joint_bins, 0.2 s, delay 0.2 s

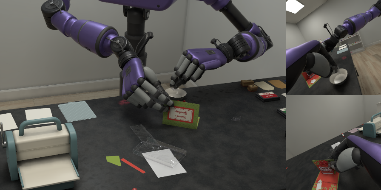R joints 72 -11 -88 63 19 -31 118, 795 485 92, -2 82 -57, 99 7 8, 0, tips 27 70 217, 41 90 219, 10 92 219, -17 75 98, -39 73 89. L joints -24 40 28 129 92 -48 -30, 551 437 75, 34 -47 -82, -75 39 -54, 0, tips 27 -70 217, 29 -91 219, 11 -79 110, -18 -76 98, -39 -73 89. Torso joints 403. Camera 2284 968 875, -84 -33 -43, -39 92 6

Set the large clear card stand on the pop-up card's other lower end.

128 128 128 128 128 128 128 0 128 128 128 128 128 128 128 128 128 128 128 128 128 128 128 140 115 122 137 70 123 176 0 128 128 128 128 128 128 128 128 128 128 128 128 128 128 128 129
